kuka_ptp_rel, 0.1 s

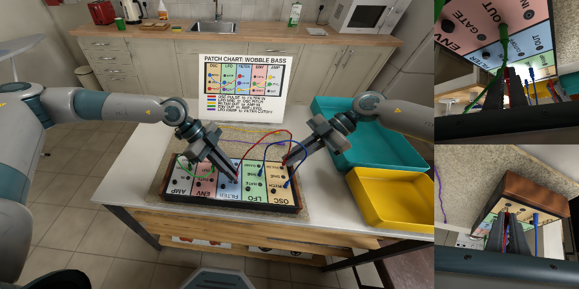R joints 84 60 -92 107 -53 66 -73, 507 -197 100, -23 66 -71, -94 -33 0, 11. L joints 86 39 -97 122 -71 46 -39, 434 -14 102, -25 -66 -71, 94 -35 0, 11. Torso joints 687. Base. Head 6 47. Camera 135 7 561, 67 7 -74, 10 -100 0

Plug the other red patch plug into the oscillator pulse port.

R: PTP_REL {A1 -0.12, A2 0.02, A3 -0.04, A4 0.05, A5 -0.08, A6 -0.11, A7 -0.06}
R: GRIP(0.0)
L: PTP_REL {A1 -0.09, A2 -0.01, A3 -0.04, A4 -0.03, A5 -0.08, A6 -0.04, A7 -0.04}
L: GRIP(0.5)
